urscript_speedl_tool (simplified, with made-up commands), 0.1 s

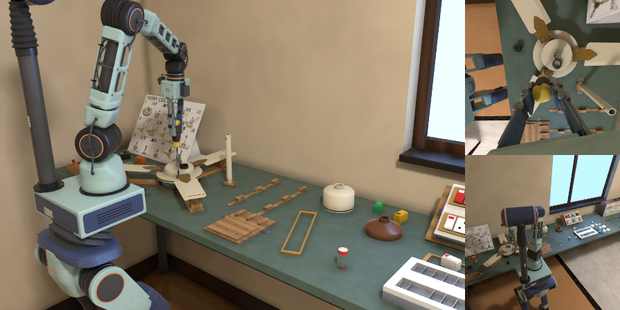R -220 433 1631, -6 100 4, 48 0 87, 31. Base. Camera 689, -1 31 95, 100 3 0

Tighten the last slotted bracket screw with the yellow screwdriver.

speedl(in_tool([0.004, -0.009, 0.001, -0.13, 0.03, 2.11]), a=5)
rq_move(215)
set_base([0.000, 0.000, 0.00])
